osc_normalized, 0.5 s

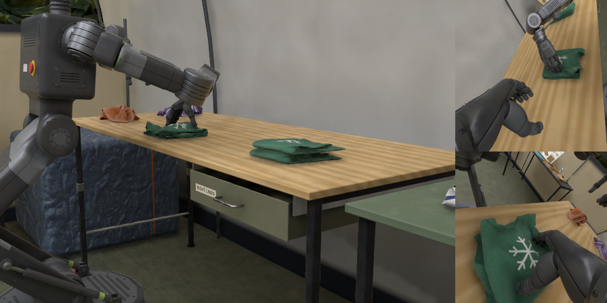R 448 -11 804, -1 0 -100, -48 88 0, 96, tips 15 -8 123, 21 107 123, 4 107 125, -13 107 122, -28 104 102. L 402 258 969, -1 -1 -100, -67 74 0, 60, tips 15 -10 124, 21 -84 126, 4 -84 125, -12 -84 121, -27 -87 109. Base. Camera -466 -1696 1062, 54 82 -18, 83 -55 0

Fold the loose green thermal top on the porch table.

[0.030, -0.028, -0.007, -0.006, -0.008, -0.307, -1.00, 0.000, 0.000, 0.000, 0.000, -0.009, 0.005, 0.002, -0.006, 0.002, 0.000, 0.000, 0.000, 0.000, 0.000, 0.000, 0.000, 0.000, 0.000, 0.000, 0.000, 0.000, -0.24, 0.000, 0.000, 0.000, 0.000, 0.000, 0.000, 0.000, 0.000, 0.000, 0.000, 0.000, 0.000, 0.000, 0.000, 0.000, 0.000, 0.000, 0.000]
